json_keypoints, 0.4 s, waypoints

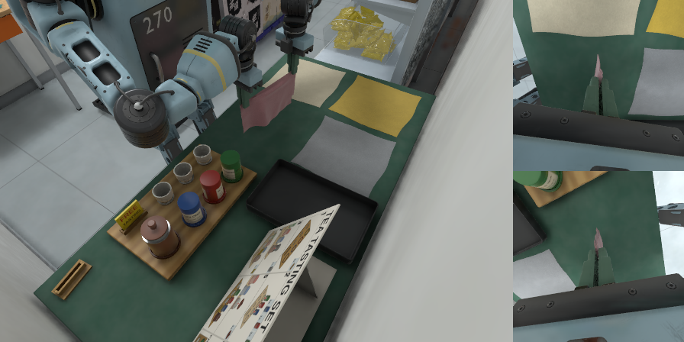R 307 3 163, -1 0 -100, -99 13 1, 3. L 335 222 164, 1 0 -100, 99 -14 1, 2. Base. Camera 777 -524 729, -40 48 -78, 80 60 -4
{"right": {"points": [308.3, 2.6, 283.0, 319.0, 1.7, 162.9, 295.9, 4.6, 163.1]}, "left": {"points": [333.8, 222.4, 283.6, 346.1, 220.9, 163.7, 324.0, 224.0, 163.4]}, "base": [0.0, 0.0, 0.000]}

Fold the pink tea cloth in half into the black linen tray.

{"right": {"points": [315.9, -1.4, 286.7, 325.2, -4.2, 166.7, 305.8, 2.8, 166.8]}, "left": {"points": [387.9, 208.7, 287.7, 398.9, 205.3, 167.8, 380.2, 212.3, 167.5]}, "base": [0.0, -0.2, 0.000]}
